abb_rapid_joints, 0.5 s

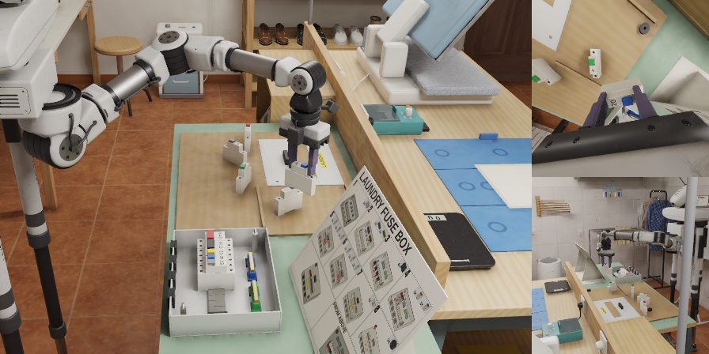R joints -48 110 91 88 71 90 -86, 793 24 185, 1 1 -100, 72 -70 0, 44. Torso joints 652. Base. Camera 555 -1221 881, 11 86 -50, 99 -10 4
MoveAbsJ [-48.0,109.9,90.6,88.0,71.0,89.8,-85.8], vmax, fine, tool0;
g_MoveTo 44.1;
Set_torso [652.1];
Set_base [0.0,0.0,0.0];

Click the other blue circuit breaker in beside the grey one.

MoveAbsJ [-46.7,108.3,84.0,104.6,71.3,90.7,-56.7], vmax, fine, tool0;
g_MoveTo 34.2;
Set_base [-0.1,0.0,0.0];
